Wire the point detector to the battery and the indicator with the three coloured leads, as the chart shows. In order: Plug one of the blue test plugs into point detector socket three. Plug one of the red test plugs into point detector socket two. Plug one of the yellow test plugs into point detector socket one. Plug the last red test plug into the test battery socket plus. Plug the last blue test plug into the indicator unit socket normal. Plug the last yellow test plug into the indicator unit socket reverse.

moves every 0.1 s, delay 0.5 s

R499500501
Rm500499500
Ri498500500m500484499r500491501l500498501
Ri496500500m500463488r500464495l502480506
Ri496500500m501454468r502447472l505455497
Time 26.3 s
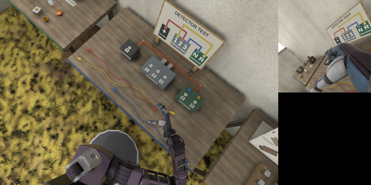C575 R522718283413509549549498587081t513490603i518589604m503590605r489590602l476588586e555758190

Rm502466464r502458456l506449473
Rm501486474r502482464l503470461
Rl501491470
Rm500499495l500500489
Rm500500496r500501496l501500496
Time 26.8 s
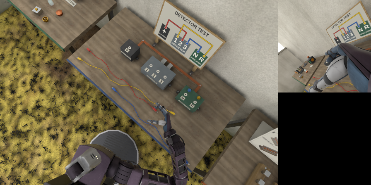C575 R522718283413509549549498587068t513490603i514589604m504551591r490551595l479564591e555758190

R499498500
R499494500r500500498e500495500
R498488500e499489500
R498482501e499483500
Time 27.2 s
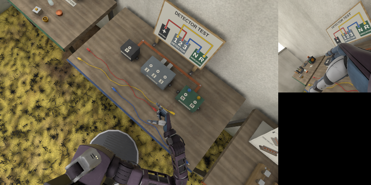C575 R522718283413509549549498587060t513489603i513588604m505537565r491533559l482532553e555758190

R498477501e500479501
R499473501e502475501
R499475500e501477500
R499478500e500479500
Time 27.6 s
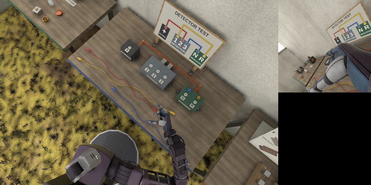C575 R522715283413509549549498587060t513489603i513588604m505537562r492534556l482532551e555756190

R499480501e499481500
R499478501e499480500
R499477501e499479500
R498476501e500478500
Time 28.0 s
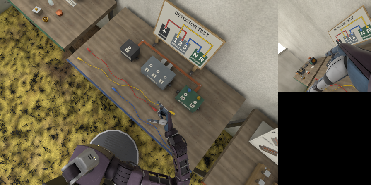C575 R522705283413509549549498587060t513489603i513588604m505537562r492533556l482532551e555746190

R498477501e500479500
R499478500e500479500
R499480500e499483500
R499479501e499481500
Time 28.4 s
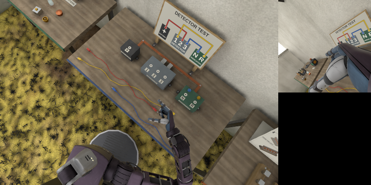C575 R522696283413509549549498587060t513489603i513588604m505537562r492533556l482532551e555737190

R498477501e499478501
R499476501e500477500
R499477500e500479500
R499480501e500482500
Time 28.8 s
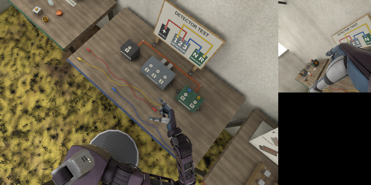C575 R522688283413509549549498587060t513489603i513588604m505537562r492533556l482532551e555728190

R498481501e499483500
R498482501e498484500
R499484500e497486500
R499489500e498491500
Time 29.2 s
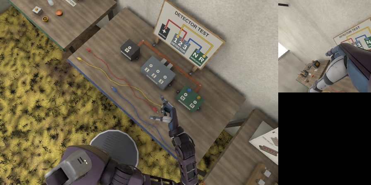C575 R522678283413509549549498587060t513489603i513588604m505537562r492533556l482532551e555719190

hold
hold
hold
B501502500
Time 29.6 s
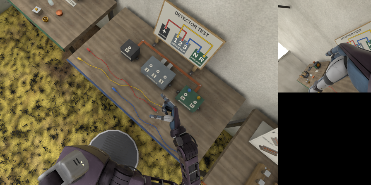C575 R522671283413509549549498587060t513489603i513588604m505537562r492533556l482532551e555711190

R498499501 B505508500
B510517500
B514526501
B519534501
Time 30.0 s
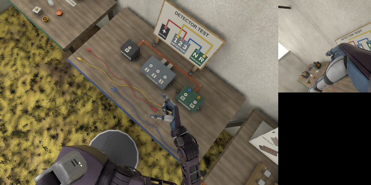C575 R522670283413509549549498587060t513489603i513588604m505537562r492533556l482532551e555710190

B523541501
B527547501
B530553501
B532557501
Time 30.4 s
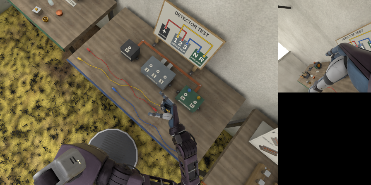C575 R518670288413509549549498587060t513489603i513588604m505537562r492533556l482532551e551710195

B533560502
B534562502
B536563502
B536563501
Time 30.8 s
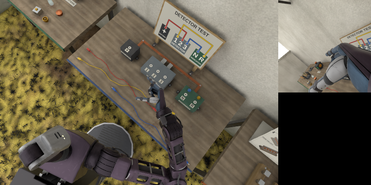C575 R504670306413509548549498587060t513489603i513588604m505537562r492533556l482532551e538710213

B534560501
B531557501
B529553501
B527548501
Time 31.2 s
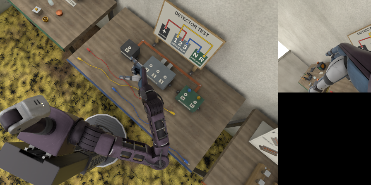C575 R486670330413509548548498588060t513489603i513588604m505537562r492533556l482532551e520710237

B524541501
B520534501
B515527501
B510518500
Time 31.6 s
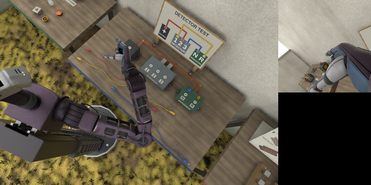C575 R469670351413509548548498588060t513489603i513588604m505537562r492533556l482532551e503710259

B505509500
hold
hold
hold
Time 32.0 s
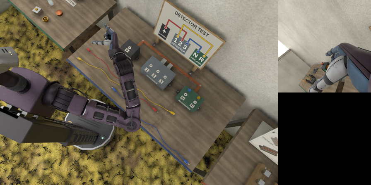C575 R459670368412509547548498588060t513489603i513588604m505537562r492533556l482532551e492710274

hold
hold
hold
hold
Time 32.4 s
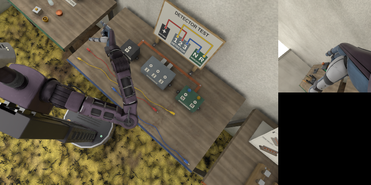C575 R456670368412509548548498588060t513489603i513588604m505537562r492533556l482532551e491710276

hold
R500511494t500506501i499493501
R501525488t500512501i499488501
R502539482t500515501i500488500
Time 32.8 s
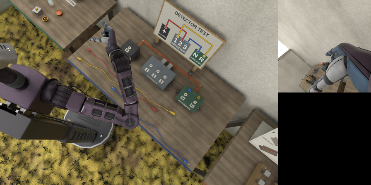C575 R457670369412509547548498588060t513489603i513588604m505537562r492533556l482532551e491710276

R503546480t500512500i500493499
R503551479t500512500i500492499
R503553480t500513500i500489500
R503554481t500512500i500488500
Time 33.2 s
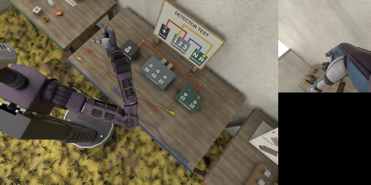C575 R457675367412509548548498588050t513496604i512580606m505537562r492533556l482532551e488717275

R503553482499500499500t500501500i500498500l500500499
R503553482497501496500t500505499i500493499m500500499r500501498l500500498
R502553483495503492500t500503500i500496500m500500501r500501500l500501500
R502553483493504489500m500500501
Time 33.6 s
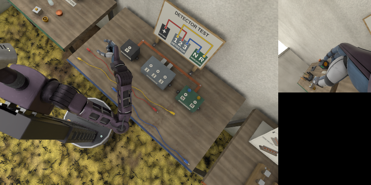C575 R459695359413509548548498588028t513512605i513567605m505537562r492533556l482532551e472738270

R502553484492505488500t500503500i500497500m501500500
R502553485491506487500t500499500i500499500m501500500
R501553485490506487500t499500500r500499500l500499500
R501552485490506487500
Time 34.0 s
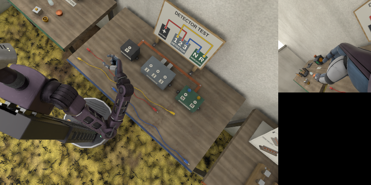C575 R461716352414514549550499587017t513519604i513559605m505537562r492534555l482533549e455748262

R501552486490506487500
R501553486490506487500
R501553486490506488500t501500500
R501554486490506488500
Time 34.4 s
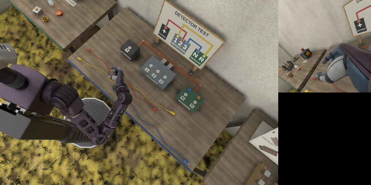C575 R462739345422534553556500583015t513520604i513558605m506537562r492534556l482533550e443749255

R501553486490506488500
R502552486490506488500
R502550486490506488500
R501541487491505490500e489497496
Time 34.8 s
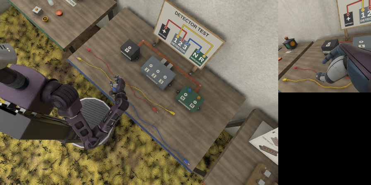C575 R464761340434553553563501578015t512520605i513558605m506537562r492533556l482532550e432749250

R501531488493504492500e496495493
R501517492496502495500
R500507497
hold
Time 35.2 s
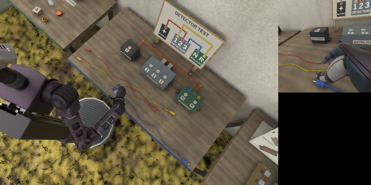C575 R465783334448570549569501572015t513520605i513558605m506537562r492533556l482532550e423750250

hold
hold
hold
hold
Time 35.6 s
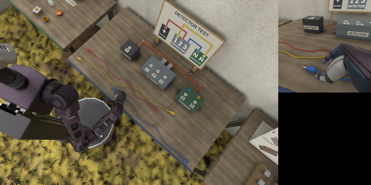C575 R466792330455577546572500570015t513520605i513558605m506537562r492533556l482532550e421749248

hold
R498499500
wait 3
R492507510e501503504
R486515519t500505500i500495500m499500500e504505507
R484519520e502506509
R487519514t500505500i500495500
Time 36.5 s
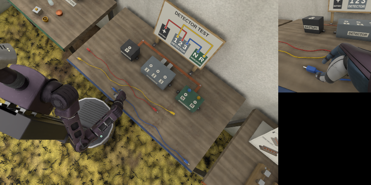C575 R465791331455577546572500570015t513520605i513558605m506537562r492533556l482532550e421749248

R492512508t499504500i500495500
Rt499504500i500495500
Rt500505500i501494500
Rt500502499i500497499
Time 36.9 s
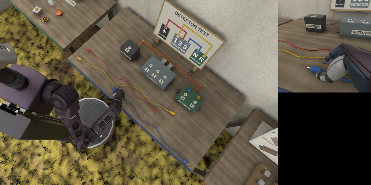C575 R462796336455577546572500570010t513523605i513555605m505537562r492533556l482532550e422750250

Rt501506498i501493498m500500499r500500499l500501499
Rt501511496i502489496m500500497r500500497l501500498
Rt501513496i502489496l501500498
R500494500500499499500i502489496m500500497r500500497l501500498
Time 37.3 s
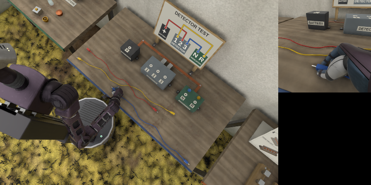C575 R460799338455577546572500569004t512527605i513551606m505537562r492533556l482532550e421752252

R504484501500499497500t501511497m500500497l501500498
R508477502500499491500t501510497i501490496r500500498l501500498
R511475503499498485500i501491497m500500497r500500498l500500498
R512477504499497481500r500500498l500500498
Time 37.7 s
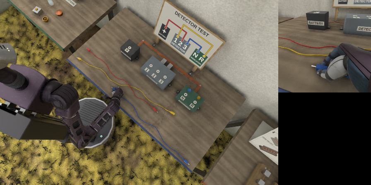C575 R460799338455577546572500570003t513528604i514549606m505537560r492533553l482533548e421752252

R515479504499497480500t501509497m500500498r500500498l500500498
R518481504499498480500m500500498r500501498l500501498
R519483505499498480500
R520485505498498479500t501509498m500501498
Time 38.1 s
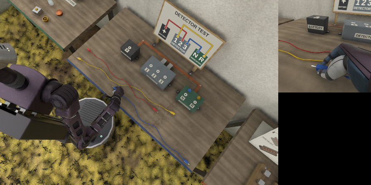C575 R463792339463582545570493571003t512527604i513549605m505537557r492533551l483533546e421751251

R522486505498499479500r500501499l500501500
R524486506497500479500i501491497
R525488506497500480500
R526489506496500480500
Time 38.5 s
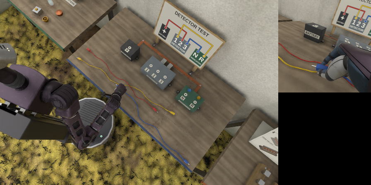C575 R471784340486590542563476574003t512528604i513550606m505537554r492534549l482534544e423751251

R527489506495500480500r499501499
R529489507494501480500
R531490507493501480500e511508518
R533490507492501481500e515508519
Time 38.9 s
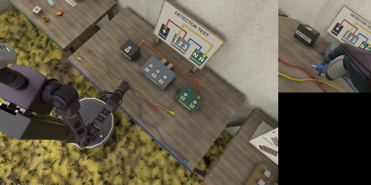C575 R482779342512592538553462576004t512527605i513549605m505538553r492535548l482534544e425753255

R535490507491502482500e520506519
R537489507489502483500e526503519
R539489508487501484500e530500520
R541489508485501485500
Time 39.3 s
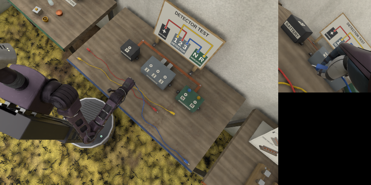C575 R495775345537588530542455579004t513527605i513549605m505538553r491536547l482535544e430756260

R543490509484500487500
R543492509483500489500
R543494510482499491500
R542496511481498492500
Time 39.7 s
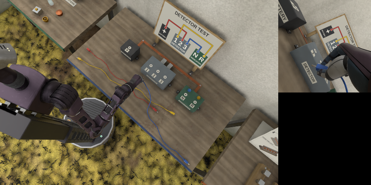C575 R511771347557580517533459585004t513527605i513549605m505538553r491536547l482535544e439758268

R541499512480497494500
R537503512483496495500
R532506513487497497500
R521506510492498498500
